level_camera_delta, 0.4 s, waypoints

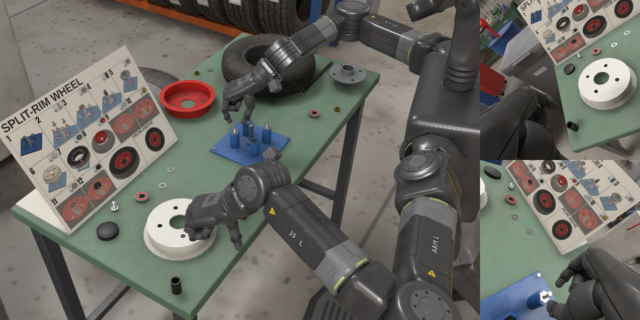R -10 838 1117, -6 100 -1, -100 -6 3, 11, tips 15 28 125, 15 65 125, 6 43 73, -10 40 66, -21 39 60. L -55 767 647, 0 100 0, 92 0 -39, 65, tips 15 8 124, 15 -101 125, 6 -43 74, -10 -40 65, -21 -39 59. Base. Camera 940, 0 66 75, 100 0 0

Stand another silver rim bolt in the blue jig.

R540479541500506498499t500499500i500500500m500500500r500500500l501500500 L461515534499498500492t500494501i500508501m500500501r500500500l500500500 B500500500
